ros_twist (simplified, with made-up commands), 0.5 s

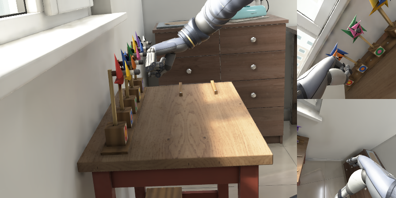R 547 -225 418, 0 0 -100, 100 0 0, 96, tips 15 -12 123, 21 106 124, 4 106 125, -13 107 122, -28 104 102. L 441 480 143, 10 38 -92, -82 -50 -29, 0, tips 35 -65 102, 21 -43 65, 5 -42 67, -10 -38 58, -22 -37 55. Base. Camera -217 1243 393, 64 -71 -29, -76 -65 -8

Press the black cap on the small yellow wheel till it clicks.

right_twist: {linear: {x: 0.000, y: 0.002, z: 0.000}, angular: {x: 0.00, y: 0.00, z: 0.00}}
right_gripper: {position: 0.096}
right_thumb: {thumb_x: 0.000, thumb_y: 0.000, thumb_z: 0.000}
right_index: {index_x: 0.000, index_y: 0.000, index_z: 0.000}
right_middle: {middle_x: 0.000, middle_y: 0.000, middle_z: 0.000}
right_ring: {ring_x: 0.000, ring_y: 0.000, ring_z: 0.000}
right_little: {little_x: 0.000, little_y: 0.000, little_z: 0.000}
left_twist: {linear: {x: -0.135, y: 0.123, z: -0.001}, angular: {x: 0.00, y: 0.00, z: 0.00}}
left_gripper: {position: 0.000}
left_thumb: {thumb_x: 0.000, thumb_y: 0.000, thumb_z: 0.000}
left_index: {index_x: 0.000, index_y: 0.003, index_z: -0.002}
left_middle: {middle_x: 0.000, middle_y: 0.003, middle_z: -0.005}
left_ring: {ring_x: 0.000, ring_y: 0.000, ring_z: 0.000}
left_little: {little_x: 0.000, little_y: 0.000, little_z: 0.000}
cmd_vel: {linear: {x: -0.001, y: 0.000}, angular: {z: 0.001}}
